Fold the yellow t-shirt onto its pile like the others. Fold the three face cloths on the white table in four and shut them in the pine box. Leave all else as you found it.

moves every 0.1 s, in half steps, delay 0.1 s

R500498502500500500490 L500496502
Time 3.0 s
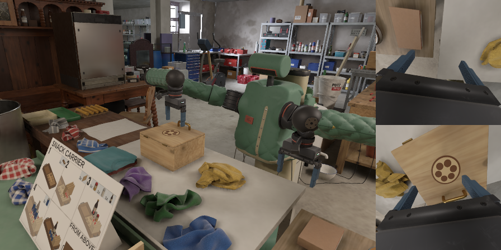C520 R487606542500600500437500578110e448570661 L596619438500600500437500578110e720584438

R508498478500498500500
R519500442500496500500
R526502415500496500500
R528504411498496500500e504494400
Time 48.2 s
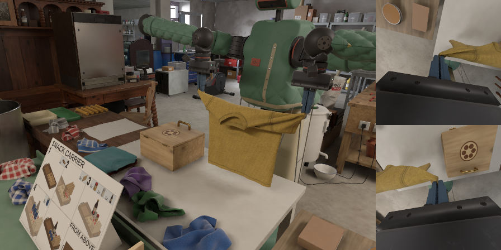C520 R516561522500600500426500568003e449491628 L598561446500600500426500567002e724515439

L504496506
hold
hold
hold
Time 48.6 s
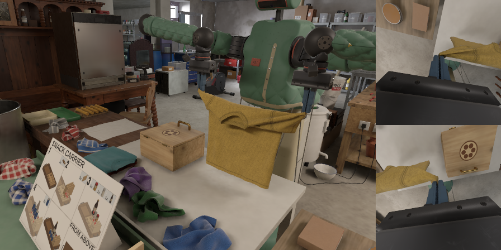C520 R517561523500600500426500568003e449491628 L599561447500600500426500567002e725515439

hold
hold
hold
hold
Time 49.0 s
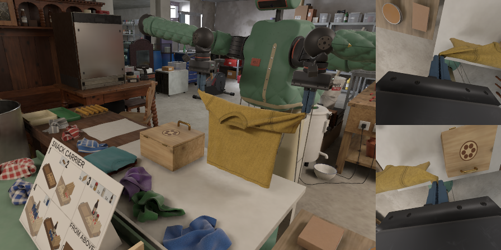C520 R516561523500600500426500568003e449491628 L599561447500600500426500567002e725515439

hold
hold
hold
hold
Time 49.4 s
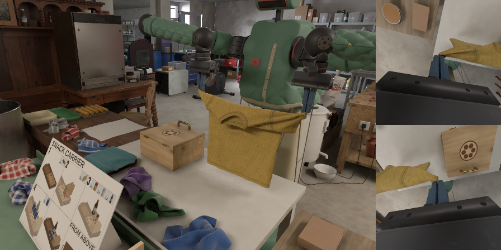C520 R516561523500600500426500568003e449491628 L599561447500600500426500567002e725515439

hold
hold
hold
hold
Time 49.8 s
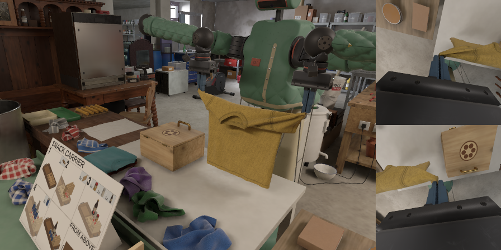C520 R516561523500600500426500568003e449491628 L599561447500600500426500567002e725515439

R484496482 L482494480
R465496459 L465494457
R457498449 L457496449e449476475
R457498449 L457498449e452476477
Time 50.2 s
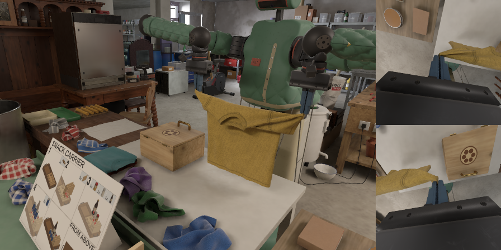C520 R512561516500600500426500568003e449492626 L594560441500600500426500567002e721514437

R457494451 L457494451e450478477
R461494453 L461492453e452484479
R461492453 L463492453e454482481
R461494455e509508460 L461494453e448482479
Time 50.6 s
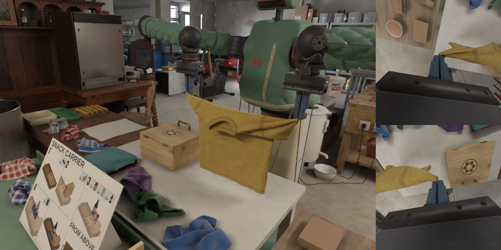C520 R502561504500600500426500568003e450493620 L585560429500600501426500567002e712509433

R461494455e509506460 L461494455e448482479
R463498459e507510462 L465498461
R465502461e507514464 L465498461
R467498463e509512460 L467498463
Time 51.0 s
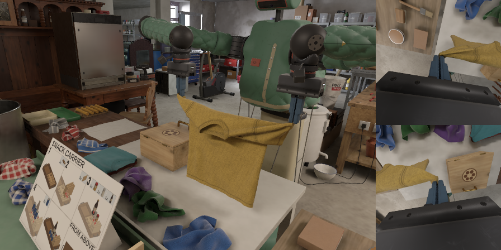C520 R494561494500600500426500568003e451494614 L576560418500600500426500568002e704506430

R467498463e509514462 L467498463
R467498463e511514458 L467496463
R467498461e511516458 L467498463
R467498463e513514454 L469498463
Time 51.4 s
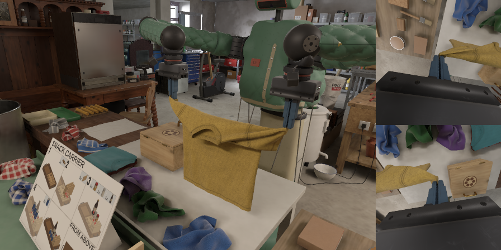C520 R486561485500600500426500568003e453495608 L569560409500600500426500568002e696504427

R473504471 L473502471
R480510478 L478508476
R482512482 L482512482
R484514486 L486514486
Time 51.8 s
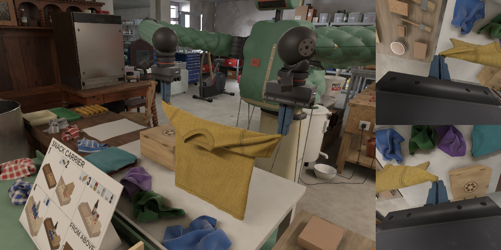C520 R481563478500600500426500568003e454497603 L563563402500600500426500567002e689503426

R492522494500500500500 L492520494
R500528502 L498526502
R502528506 L504528506
R506528510 L506526508
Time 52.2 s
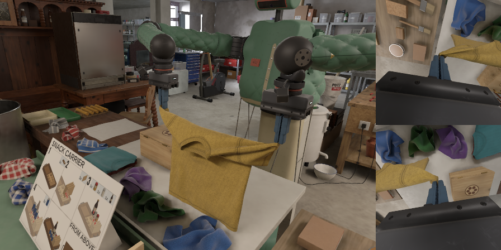C520 R479569476500600500426500568003e455500601 L561568400500600500426500567002e686504425

R512530516502500502500 L512530516
R516532522502500504500 L518532522
R520532524502500504500 L521532526e504506500
R525534528504500504500 L523534528
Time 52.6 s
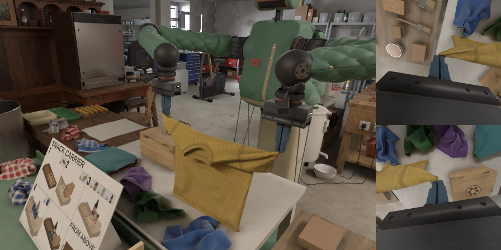C520 R482576479498600501427498568003e454503602 L564576403500600500426500567002e689507425

R527538533506500504500e504512486 L527536533
R533542539506500506500 L533540537
R535542539506500506500 L535542539
R535544539506500506500 L535542541
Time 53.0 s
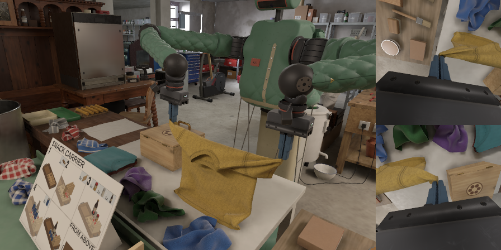C520 R488586486494600505427492567003e453504602 L570585410500600500426500567002e694509426

R535542539506500506500 L535542541
R533542539506500506500 L535540539
R533542539506500506500 L533542537
R535544541506500506500 L533542539
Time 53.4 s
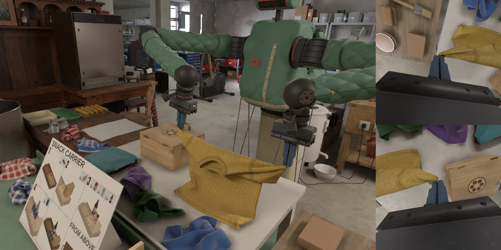C520 R496595494490599510427486567003e453507602 L578595418500600500426500568002e701514428

R535544539504500506500 L535542539
R533542537504500506500 L535542539
R531542537506500506500 L533542537e508508504
R533544539506500506500e508520478 L533544537e506508502
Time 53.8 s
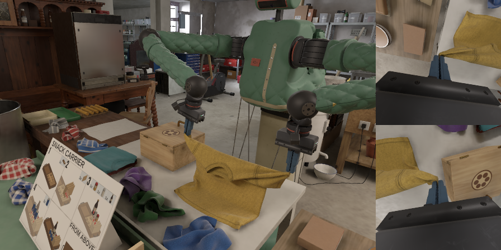C520 R503606502485598513428480566003e453510601 L585605426500600500426500567002e707518431

R533546539504500504500e508520478 L531544537e506510504
R533546539504500504500e506526482 L535546539
R533546539506502506500 L535544539
R533542537504500506500 L533542539
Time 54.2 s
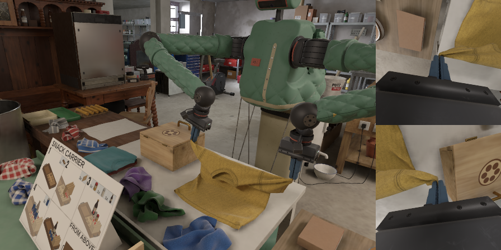C520 R510616510482597517429475566003e454514598 L592616434500600500426500567002e712520433

R535544537504500506500 L533544537
R533544537504500504500 L533544537
R533544537504500504500 L533544537
R531542535 L531540537
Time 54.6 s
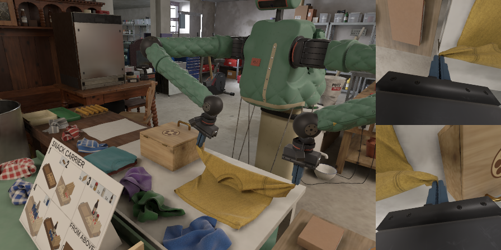C520 R517626517478595520430470565003e455520595 L599626441500600500426500567002e716522434

R520526524 L520524524
R506506510 L508506510
hold
hold
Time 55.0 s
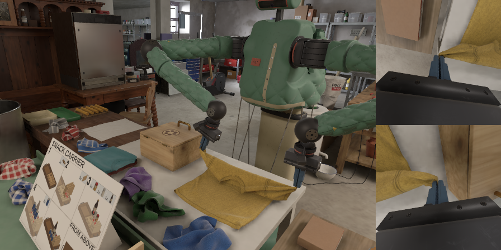C520 R521631521477595521430469564003e456524594 L603631445500600500426500567002e718524436

hold
hold
R500498502 L500496500
R500498500
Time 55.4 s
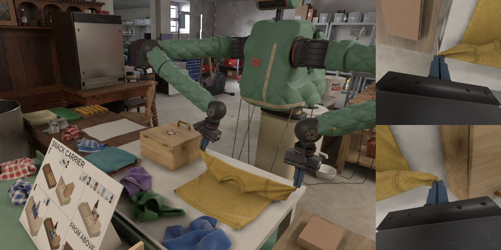C520 R521631521477595521430469564003e456524594 L603631445500600500426500567002e718524436

hold
hold
hold
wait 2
R514518518 L514518518
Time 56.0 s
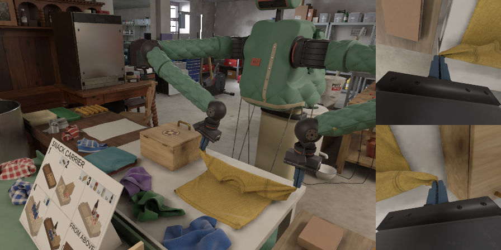C520 R520631521477595521430469564003e456524593 L603631445500600500426500567002e718524435

R529538533 L529538531
R535546539 L535546539
R533544537 L535544539
R533546539 L533546537
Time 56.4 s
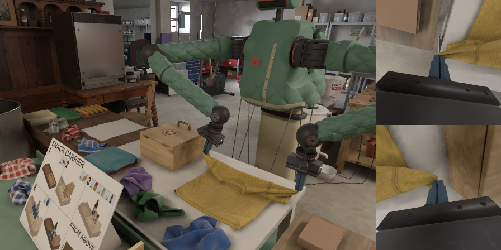C520 R526640527477595521430469564003e457529593 L609639451500600500426500568002e720526436

R533546537e510538488 L533546537
R533546535e510538488 L531544537
R531544535e510538490 L531542535
R518524522 L518524522e496516500
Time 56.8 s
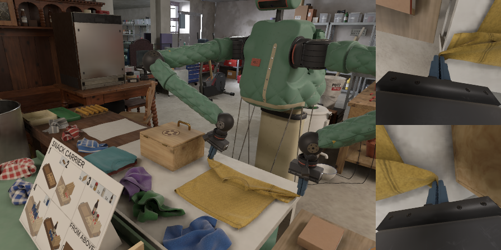C520 R533650535477595521430469565003e458537591 L616650459500600500426500568002e721528437

R506508510 Le496508498
L502498504
hold
hold
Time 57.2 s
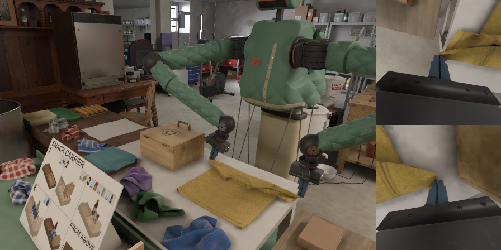C520 R535653536477595521430469564003e459540591 L617652460500600500426500567002e721530438

L500496502500500500534
hold
hold
hold
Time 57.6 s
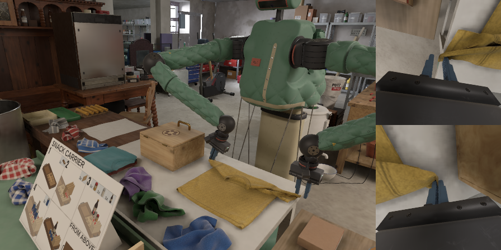C520 R535653536477595521430469564003e459540591 L617652460500600500426500567033e721530438

hold
hold
L500456502500508500504
L496420502500516500500
L486426506500522500500
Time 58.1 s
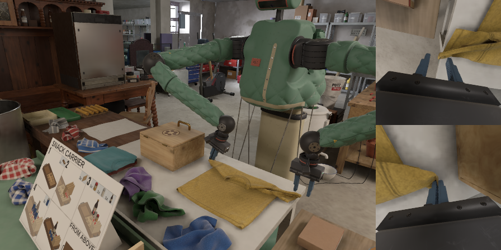C520 R535653536477595521430469564003e459540591 L617646460500600500429500570040e723529439

L474450511500528500500
L462472513500532500500
L454482515500536500500
R500498502 L452488517500538500500
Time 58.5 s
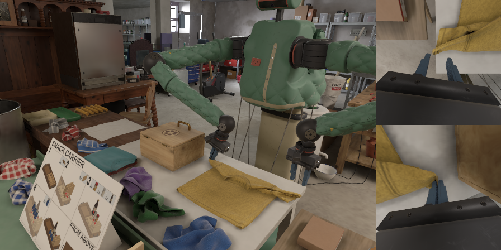C520 R535653536477595521430469565003e459540591 L610637462500600500446500584040e723527438

L454488519498536500500
L456488519498536500500e437496469
L456488519500536500500
L452486517500536500500
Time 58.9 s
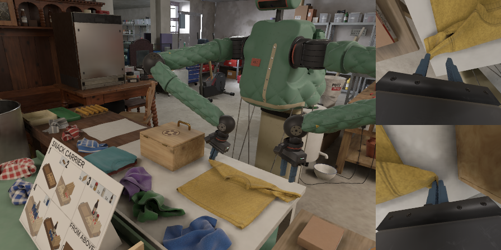C520 R535653536477595521430469564003e459540591 L600635465500600500472500596040e711528432

L454488517500536500500
L454488517500536500500
L454488519500536500500
L452488519500536500500
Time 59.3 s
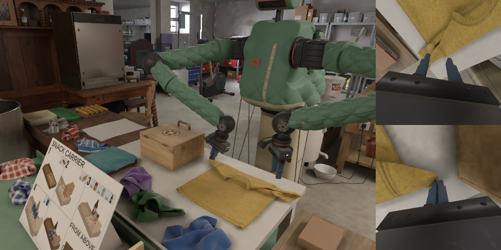C520 R535653536477595521430469564003e459540591 L590633468500600500499500600040e699528428

L454488519500536500500
L454488519500536502500e436490483
L452490519500536502500e430492485
L448500523500536500500
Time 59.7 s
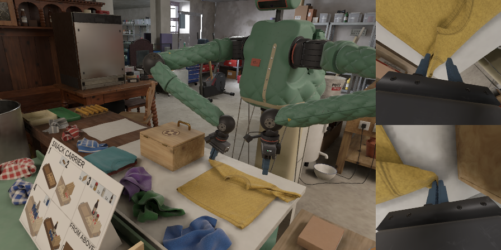C520 R535653536477595521430469564003e459540591 L579631472500600500527500596040e686526424

L443508529500536500500
L439512531500536500500
L441512531500536500500
L441512531500536500500e410504494
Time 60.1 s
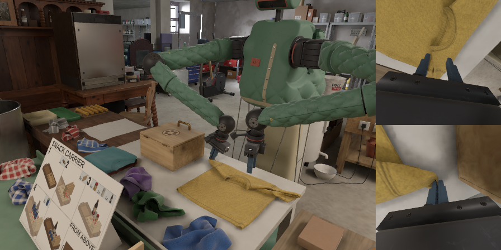C520 R535653536477595521430469564003e459540591 L567633477500600501552499585040e669527421

L445510529500534502500e416500498
L466504521498520502500
L492500508498506500500
hold
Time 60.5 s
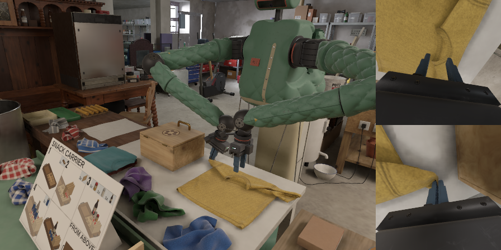C520 R535653536477595521430469564003e459540590 L557636482500600500568500574040e654527420

hold
L500522502500500500489
L498548504
L498554504
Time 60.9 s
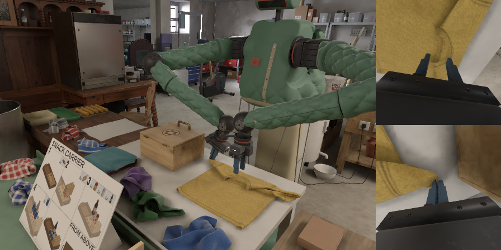C520 R535653536477595521430469565003e459540591 L557639482500600500568500573031e653528420

L500548502
L500536504
L502528504
L502526502e482512502
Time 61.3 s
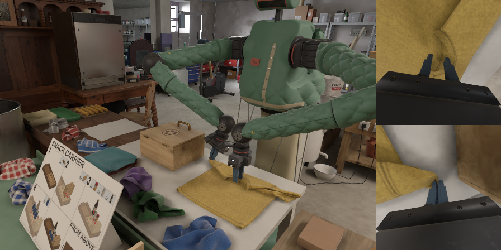C520 R535653536477595521430469565003e459540591 L557650482500600500568500573029e650535421

L502524502
L500512502
hold
L500500502
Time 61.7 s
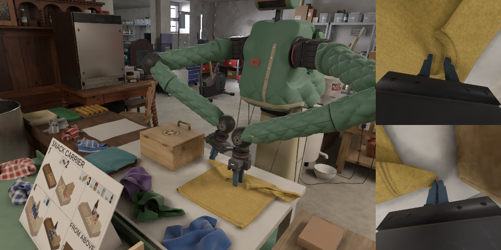C520 R535653536477595521430469565003e459540591 L557654482500600500568500573029e648536421

hold
L500500502500500500497
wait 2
L500500502500500502497
hold
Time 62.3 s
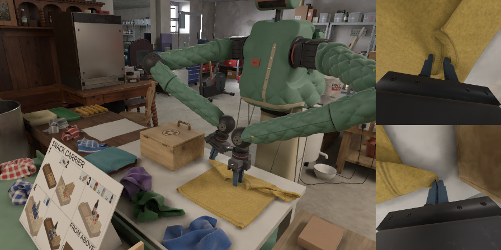C520 R535653536477595521430469564003e459540591 L557654482501600501568499573026e648536421

L502500502498500500497
hold
L500500502500498500497
hold
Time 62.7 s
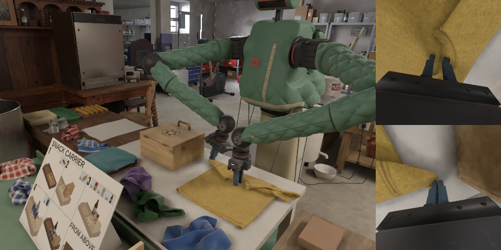C520 R535653536477595521430469564003e459540591 L557654482500600500568500573021e648536421

L500500502498500500497
hold
L500500502500500500497
hold
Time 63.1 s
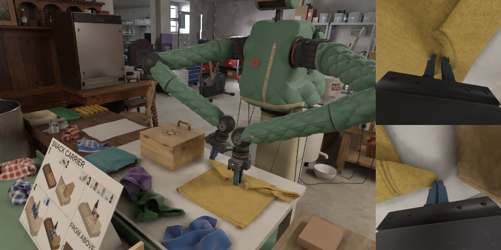C520 R535653536477595521430469564003e459540591 L557654482500600500568500574016e648536421

L502500502498500502497
hold
L500500500500500500497
hold
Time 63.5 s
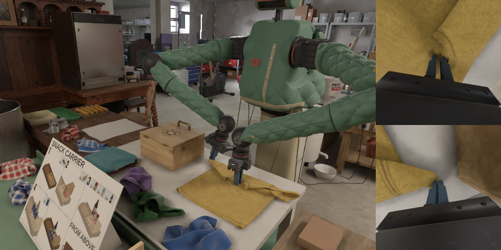C520 R535653536477595521430469565003e459540591 L557654482500600500568500574011e649537421

L500500502500500500497
L502500502
L502500502498500500500
hold
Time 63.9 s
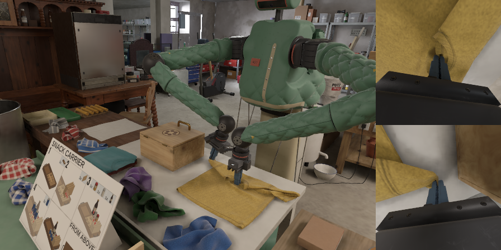C520 R535653536477595521430469564003e459540591 L557654482500600501568499574002e649537421

hold
hold
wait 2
L504482504
L506466506
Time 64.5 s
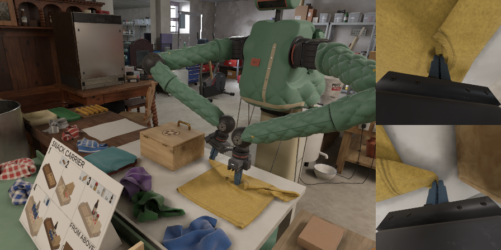C520 R535653536477595521430469564003e459540591 L557653482500600500568500574002e648537421

L510458512502500498500
L514458518504500496500
L514458520504500496500
L514462520504500496500e502482498
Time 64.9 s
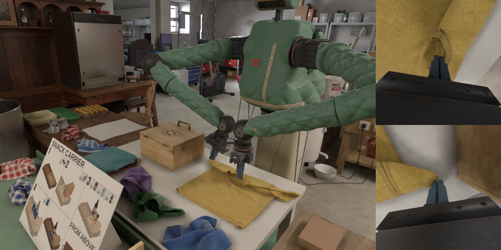C520 R535653536477595521430469564003e459540591 L560645485502600502568497574002e652533421

L508478512504500496500
L502490506502500498500
hold
L502498502
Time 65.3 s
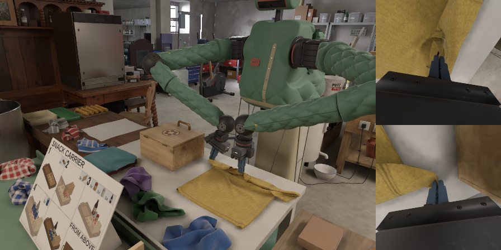C520 R535653536477595521430469565003e459540591 L561641486503600504568495573002e652531420

hold
hold
hold
L500498504
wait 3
